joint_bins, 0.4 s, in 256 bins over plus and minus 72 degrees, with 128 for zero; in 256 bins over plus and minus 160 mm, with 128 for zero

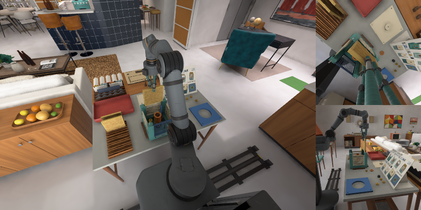R joints 19 -18 29 71 -29 96 -121, 614 -64 351, 0 0 -100, 100 0 0, 20. Torso joints 821. Base. Camera 13 139 874, 62 -25 -74, -37 -93 0

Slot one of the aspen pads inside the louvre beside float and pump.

128 128 128 131 130 124 130 31 128 128 128 128
